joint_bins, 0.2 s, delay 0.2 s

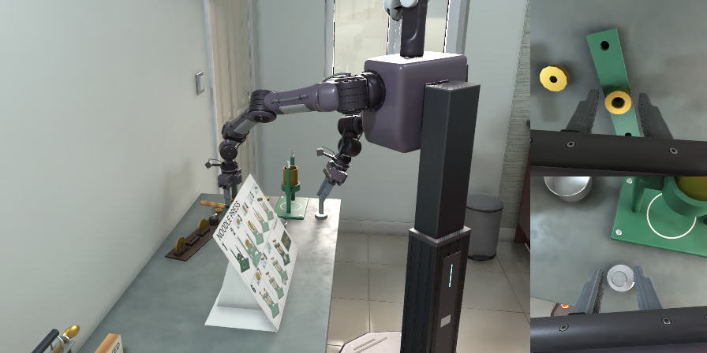R joints 85 -1 -121 109 -38 -32 -56, 305 149 91, 21 43 -88, 90 -45 0, 34. L joints 80 31 -123 43 -55 20 -36, 592 376 29, 0 -1 -100, 55 -84 1, 46. Torso joints 852. Base. Camera -1018 1195 809, 80 -49 -36, -53 -85 -3

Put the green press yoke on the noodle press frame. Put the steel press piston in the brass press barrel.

128 128 128 128 128 128 128 78 128 127 128 127 128 128 128 106 128 128 128 128
